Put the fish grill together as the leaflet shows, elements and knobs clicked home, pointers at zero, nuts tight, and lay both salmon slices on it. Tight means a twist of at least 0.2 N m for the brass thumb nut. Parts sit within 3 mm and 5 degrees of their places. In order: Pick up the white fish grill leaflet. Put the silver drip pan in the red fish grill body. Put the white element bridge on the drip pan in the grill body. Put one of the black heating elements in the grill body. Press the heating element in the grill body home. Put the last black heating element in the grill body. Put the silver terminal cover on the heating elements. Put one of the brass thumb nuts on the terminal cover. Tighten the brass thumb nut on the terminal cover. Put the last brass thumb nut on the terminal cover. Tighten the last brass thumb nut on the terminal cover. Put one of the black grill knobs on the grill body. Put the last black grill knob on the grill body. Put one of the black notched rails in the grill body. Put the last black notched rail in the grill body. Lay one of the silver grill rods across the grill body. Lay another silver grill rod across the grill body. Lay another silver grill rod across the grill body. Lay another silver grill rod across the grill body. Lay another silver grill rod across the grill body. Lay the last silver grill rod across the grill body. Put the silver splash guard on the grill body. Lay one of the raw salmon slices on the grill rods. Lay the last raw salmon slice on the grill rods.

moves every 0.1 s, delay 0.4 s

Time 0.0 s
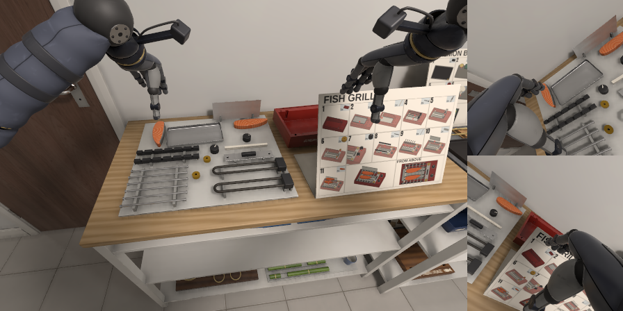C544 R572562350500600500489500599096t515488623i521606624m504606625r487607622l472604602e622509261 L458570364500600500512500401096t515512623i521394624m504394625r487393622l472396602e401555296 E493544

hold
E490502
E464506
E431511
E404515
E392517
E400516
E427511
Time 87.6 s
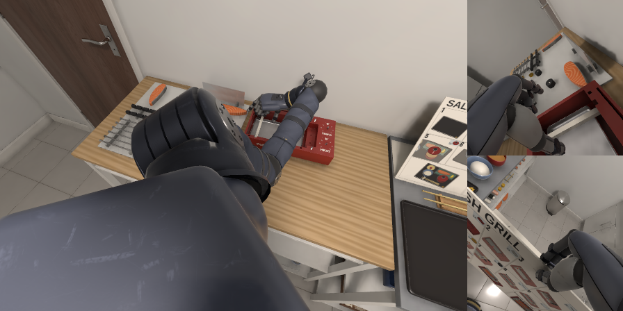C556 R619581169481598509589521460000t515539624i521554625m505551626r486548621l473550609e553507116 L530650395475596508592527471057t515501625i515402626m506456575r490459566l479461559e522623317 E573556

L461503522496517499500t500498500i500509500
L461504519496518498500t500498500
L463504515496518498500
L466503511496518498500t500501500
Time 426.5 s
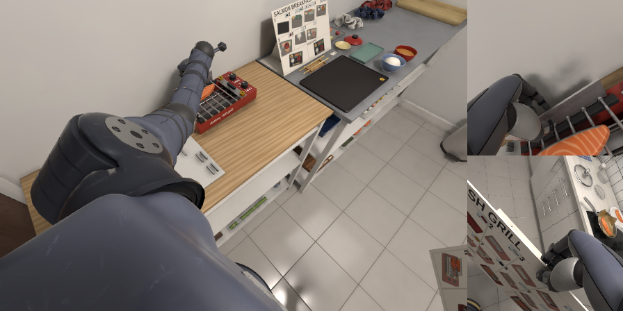C556 R634582220479598500598521499000t515539624i520554625m504550626r487546622l473550609e595507146 L460648444493599507568510427007t515469624i516438626m507456570r490459563l479461558e467603342 E549556

L512491482497501497500t500517500i499483500
L515496479496501497500t500514500
L515499479496501497500
L513501482496501497500
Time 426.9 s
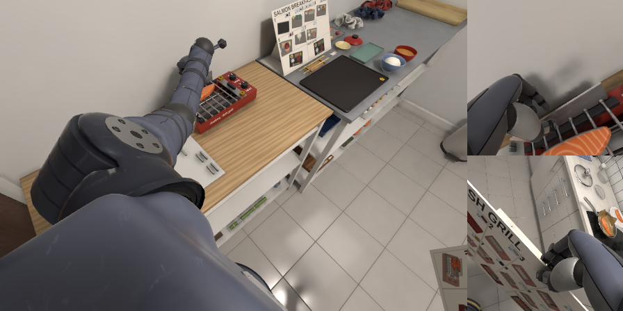C556 R634582220479598500598521499000t515539624i520554625m504550626r487546622l473550609e595507146 L460644444493599507567510427008t515469624i516437626m507457573r490459565l479461560e467603342 E549556

L510501486497501497500
L505500493
hold
L500500500499500500500
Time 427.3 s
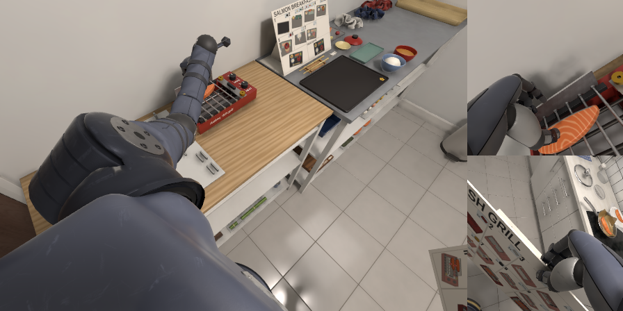C556 R634582220479598500598521499000t515539624i520554625m504550626r487546622l473550609e595507146 L466641435498600503567504426032t515486624i515421626m507456574r490460566l479461560e467609337 E549556

Ri500491497r501497498
L499502500
L499509500
L499517500
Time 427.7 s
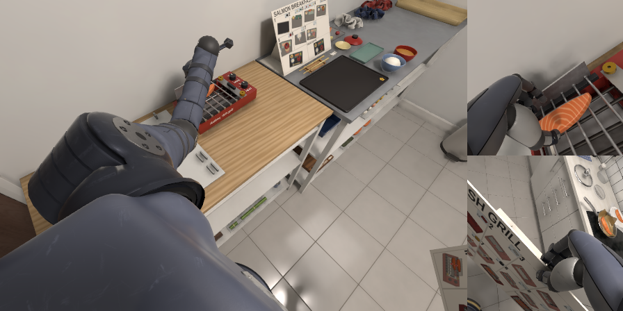C556 R634582220479598500598521499000t515539624i520554625m504550626r487546622l473550609e595507146 L469641431500600501566500425033t515487624i515420626m507456574r490460566l479461560e468611335 E549556

L500521500500501500500
L499521500
L499517500
L500512500t500495500i500505500
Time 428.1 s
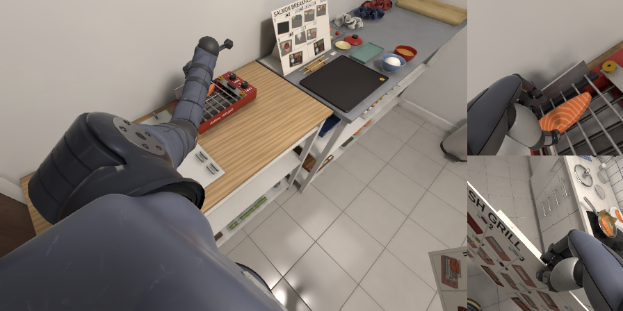C556 R634582220479598500598521499000t515539624i521554625m504550626r488546621l473550609e595507146 L469643431500600500566500425033t515487624i515420626m507456574r490460566l479461560e468611335 E549556

L500507500t500494500i500506500
Li500506500
Lt500496500i500501500
Lt500500499i501503499
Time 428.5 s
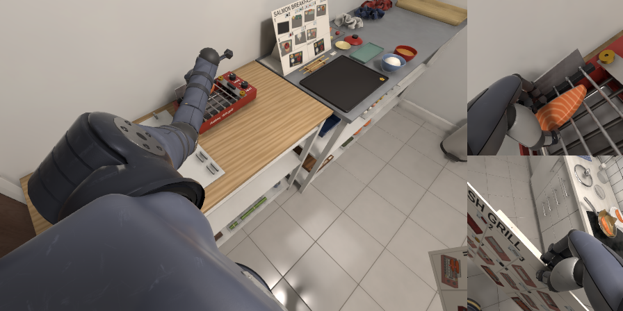C556 R634582220479598500598521499000t515539624i521554625m504550626r488546621l473550609e595507146 L469652431500600500566500424033t515487624i515420626m507456574r490460566l479461560e468612334 E549556

Lt500496499i501508498m500500499r500500499l500500499
L500500500t500494499i501510498m500500497r500500497l501500497
Lt500492499
Lt501492499i501506499m500500497r500500497l501500497
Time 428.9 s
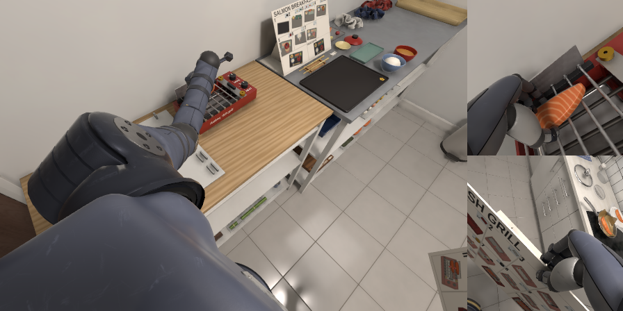C556 R634582220479598500598521499000t515539624i521554625m504550626r488546621l473550609e595507146 L469654432500600500566500424026t515482625i515425626m507456574r490460566l479461560e468613334 E549556

L500498500m500500497r500500497l500500497
L500493500m500500497
L500489501500499500500m500500497r500500497l500500498
L499493502500498500500
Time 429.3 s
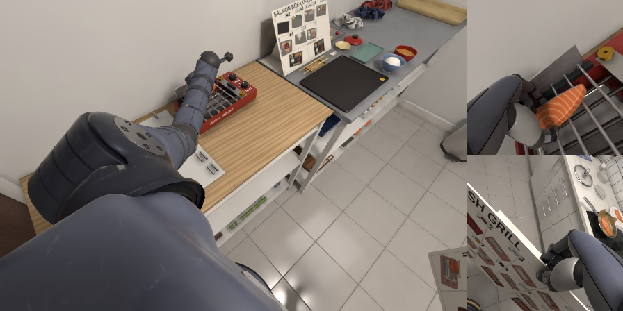C556 R634582220479598500598521499000t515539624i521554625m504550626r488546621l473550609e595507146 L469654431500600500566500424025t515482624i515428625m507456571r491460563l479461557e468613333 E549556

L499499503500497500500i500506499m500500497r499499498l500499498
L500505502
L500508501t500496500i500505500
L500506500t500499500i500501500m500500501r501500500l500500501
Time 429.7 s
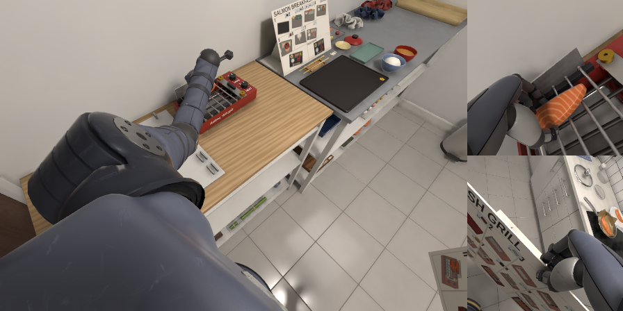C556 R634582220479598500598521499000t515539624i521554625m504550626r488546621l473550609e595507146 L469651432500600500566500425023t515480624i516428625m507456567r491460560l479461554e469612334 E549556

L500502500t500501500i501499500m500500502r501501501l500501501
Ri499490496r500498499 Lt500502500i501497500
Lt500503500i500496500
Lt500505500i500495500
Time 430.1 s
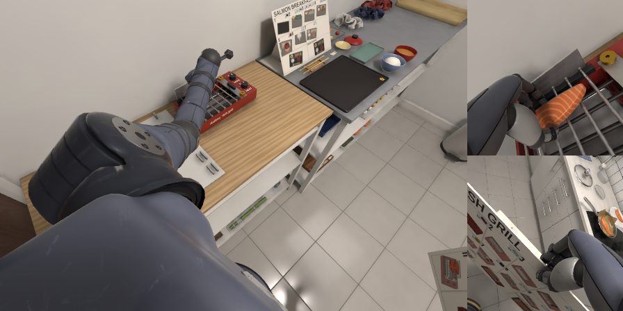C556 R634582220479598500598521499000t515539624i521554625m504550626r488546621l473550609e595507146 L469653432500600500568500427023t515480624i515428625m507456565r490459558l479460553e469611335 E549556

Li500496500m500500503r500500502l501500502
Li500497500m500500505l500500503
Li499498500m500500506r499499504l500500503
Lt500501500r499499504l500500503
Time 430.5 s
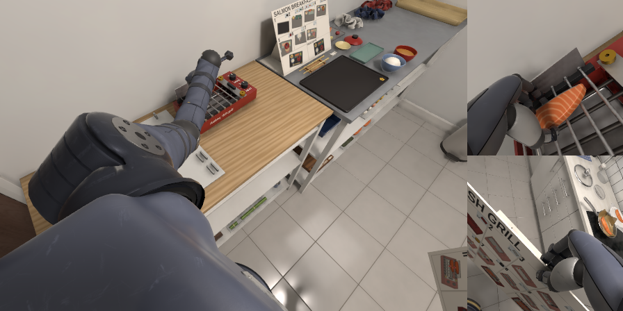C556 R634582220479598500598521499000t515539624i520554625m504550626r487546621l473550609e595507146 L469654433500600500568500427026t515482624i516425625m507456567r491460559l478461554e469611335 E549556

hold
Li500499500m500500501r500500502l500500502
Lr500500502
hold
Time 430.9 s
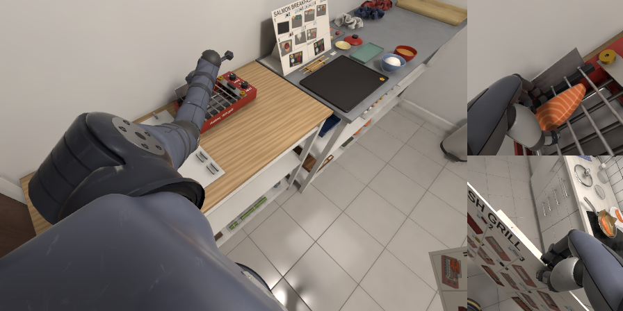C556 R634582220479598500598521499000t515539624i520554625m504550626r487546621l473550609e595507146 L469654433500600500568500427032t515486624i515421625m507457571r491460562l478461556e469611335 E549556

Lt500496500i500504500l501500501
L500500499t500495500i500505500
Lt500495500i500505500
Lt500496500i500505500
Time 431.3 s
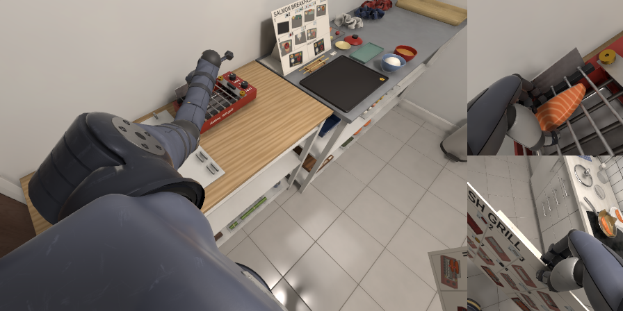C556 R634582220479598500598521499000t515539624i520554625m504550626r487546621l473550609e595507146 L469654433500600500568500427033t515486624i515420625m507457574r490460565l478461559e469611335 E549556

Lt500496500i500499500
L501500500t500499500i500501500
Lt500496499i501506499m500500499r500500498l500500498
L500500500t500495499i501509499m500500497r500500497l500500497
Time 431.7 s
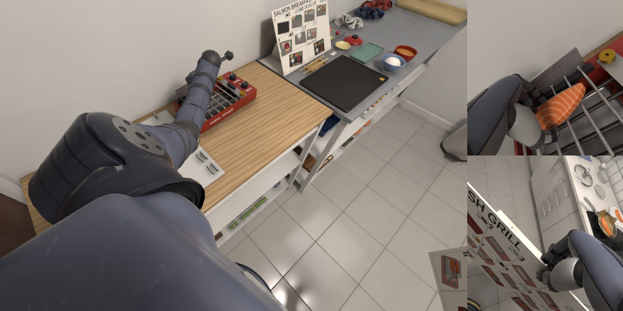C556 R634582220479598500598521499000t515539624i520554625m504550626r487546621l473550609e595507146 L469654432500600500568500427027t515482624i515424625m507457574r490460566l479461560e469611335 E549556

Lt500494499
Lt500493499m500500497r500500497l501500497
Lm500500497r500500497
Lt501493499m500500497l501499498
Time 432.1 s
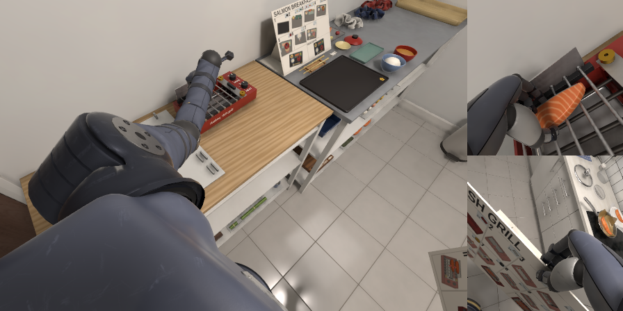C556 R634582220479598500598521499000t515539624i520554625m504550626r487546621l473550609e595507146 L469654432500600500568500427025t515481624i515425625m507457574r490460566l479461559e470611335 E549556

L500497500m500500497r500500497l500499498
L499494500
L498495501i500507499m500500497r500499498l500499498
L498498501
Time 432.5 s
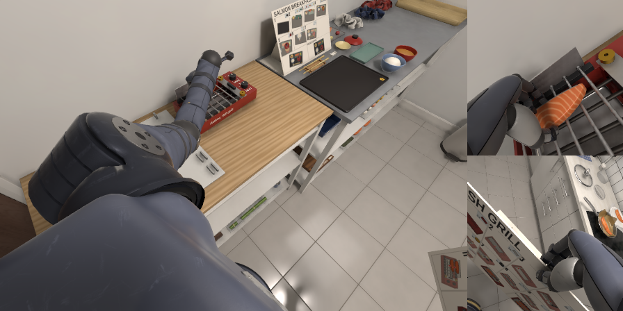C556 R634582220479598500598521499000t515539624i520554625m504550626r487546621l473550609e595507146 L469654432500600500568500427024t515480624i515427625m507456569r490460561l479461555e470611335 E549556

L499501501
L499503501t500495500i501505500m500499499r500499499
L499503500t500498500i500501500m500500501r500500499
Lt500501500i500499500r500501500
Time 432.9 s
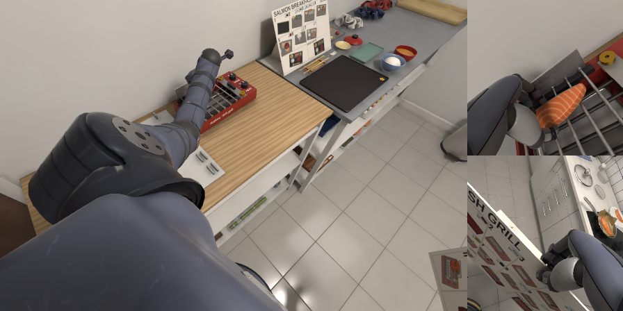C556 R634582220479598500598521499000t515539624i520554625m504550626r487546621l473550609e595507146 L469652432500600500568500427023t515479624i515428625m507456566r490460559l479460553e469611335 E549556

L500501499t500502500i500497500r500501501
Lt500504500i500496500
Lt500504500i500496500
Li500497500l500500501
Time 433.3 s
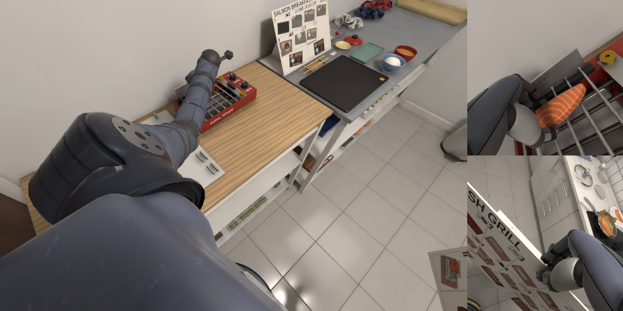C556 R634582220479598500598521499000t515539624i520554625m504550626r487546621l473550609e595507146 L469653433500600500568500427023t515480624i515428625m507456565r490459558l479459553e469611335 E549556

Lt500502500i500497500m500500504r500500503l500501502
Lm500500506r500500504
Lt500501500m500500506r500500504l501502503
Lm500500504r499499503l501502503
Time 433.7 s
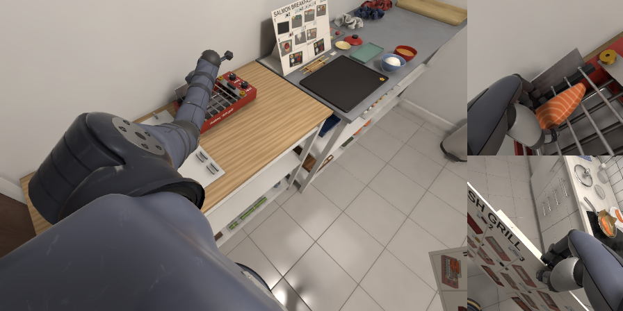C556 R634582220479598500598521499000t515539624i520554625m504550626r487546621l473550609e595507146 L469654433500600500568500427029t515484624i515423625m507456566r490460559l479459553e469611335 E549556

Lm500500503r500500502
Lr500500502l500500502
hold
L500499500r500500501
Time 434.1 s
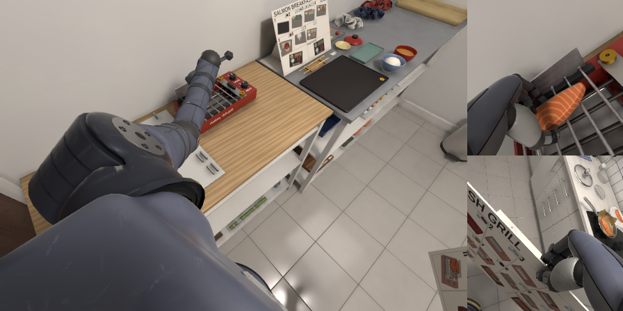C556 R634582220479598500598521499000t515539624i520554625m504550626r487546621l473550609e595507146 L469654433500600500568500427031t515485624i515421625m507457571r490460563l479460555e469611335 E549556

L500495500l500500501
L499490500
L499485500
L500479499t500504500i500497500l500499501
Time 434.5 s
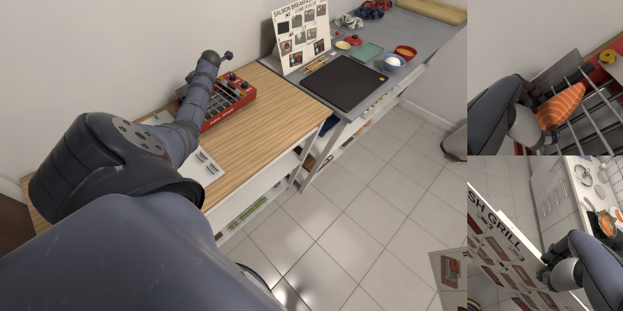C556 R634582220479598500598521499000t515539624i520554625m504550626r487546621l473550609e595507146 L469654433500600500568500427031t515485624i515421625m507457574r490460565l479461558e469611335 E549556

L501473492500504500500
L501472483500508500500t500503500e486509490
L501485473500512500500
Rt498516494i500489495r501499500 L501498466500517500500
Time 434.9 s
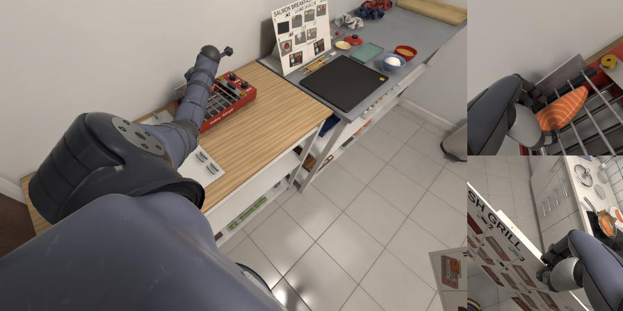C556 R634582220479598500598521499000t515539624i520554625m504550626r487546621l473550609e595507146 L469649433500600500568500427032t515485624i515421625m507457574r490460566l479462559e469611335 E549556

L500505464499519500500
L497506466499519500500
L495507470499519500500
Ri499491497r500497498 L493507473499518500500
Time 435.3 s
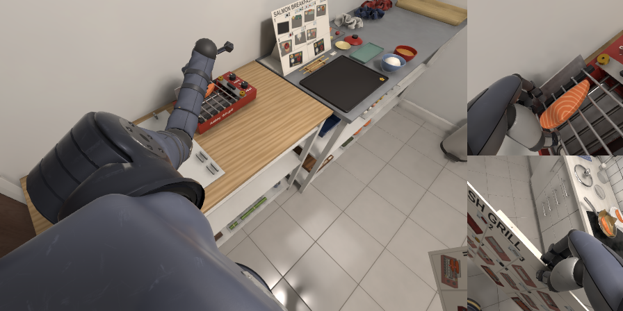C556 R634582220479598500598521499000t515539624i520554625m504550626r487546621l473550609e595507146 L469640424500600500557500418036t515489624i515418625m507457574r490460566l479461560e464615331 E549556

L491506475500518500500
L489506477500519499500
L487506480499519499500
L486505482499518500500
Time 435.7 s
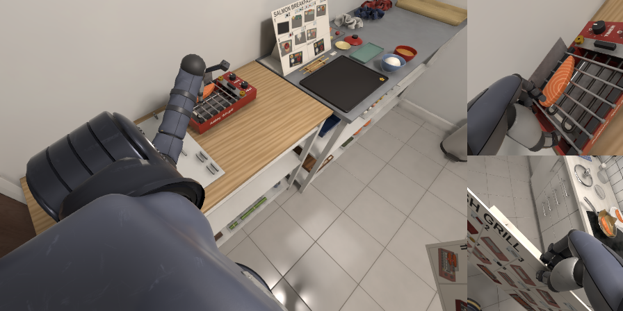C556 R634582220479598500598521499000t514539625i521553625m504550626r488547622l473550609e595507146 L468642410500600500531500405036t515489624i515418625m507457574r490460566l479461560e454623317 E549556

L484505485500518500500
L483506486500518499500
L481506488500518500500
L480505489500518500500
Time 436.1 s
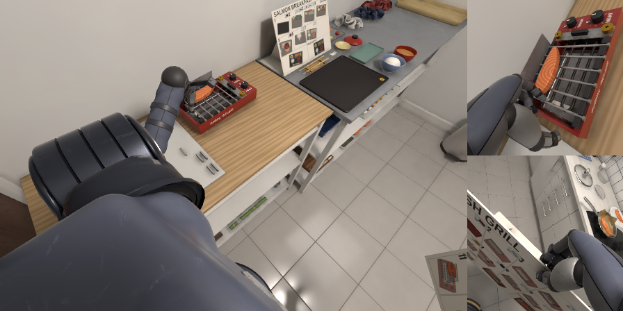C556 R634582220479598500598521499000t514539624i521553625m504550626r487546621l473550609e595507146 L463645400500600500502500400036t515489624i515418625m507457574r490460566l479461560e442625306 E549556

L479505491500518500500
L478506493500519499500
L476506494499519499500
L475505495500518500500
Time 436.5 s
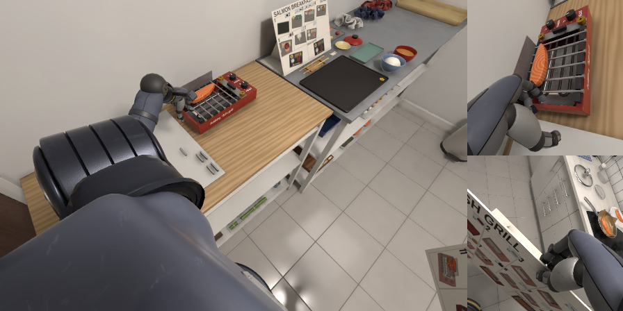C556 R634582220479598500598521499000t514539625i521553625m504550626r487547621l473550609e595507146 L456647394499600500474500403036t515489624i515418625m507457574r490460566l479461560e431623298 E549556

L474506497500518500500
L473506498500518500500
L472505499500519500500
L472505500500519500500
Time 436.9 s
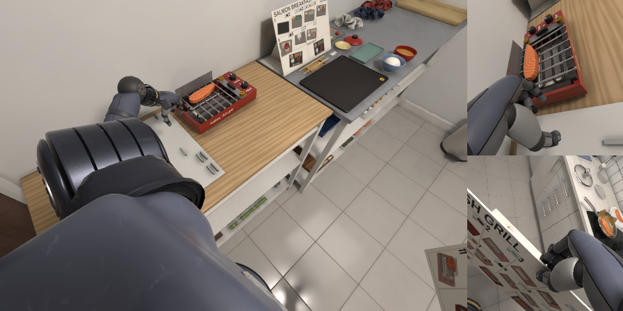C556 R634582220479598500598521499000t514539625i521553625m504550626r487547621l473550609e595507146 L446650391500600500448500415036t515489624i515418625m507457574r490460566l479461560e422618295 E549556

L471506501500518500500
Rt500516494i499490496r501498499 L471506501500518500500
L471505501500518501500
L473505501500517501500
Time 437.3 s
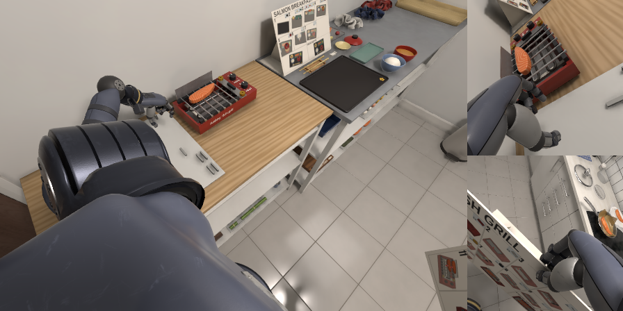C556 R634582220479598500598521499000t514539625i521553625m504550626r487547621l473550609e595507146 L434652390500600500426500433036t515489624i515418625m507457574r490460566l479461560e416612297 E549556

L479504501500514500500
L486502501500510500500
L492501500500505501500
hold
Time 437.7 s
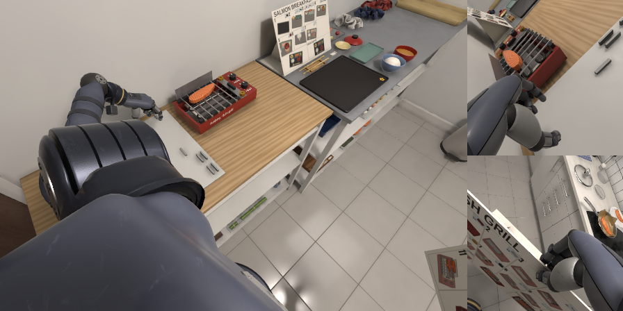C556 R634582220479598500598521499000t515539625i521553625m504550626r488547621l473550609e595507146 L421655390500600500411500455036t515489624i515418625m507457574r490460566l479461560e413605305 E549556

hold
hold
B500500504
B500500515
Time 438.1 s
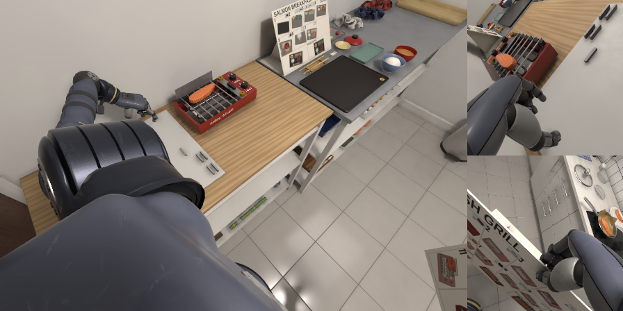C556 R634582220479598500598521499000t515539625i521553625m504550626r488547621l473550609e595507146 L416656390500600500406500467036t515489624i515418625m507457574r490460566l479461560e412601311 E549556

B500500531
R499499501 L498501500 B500500546
R499498502 B500500557
R499498502 L498500500 B500500565
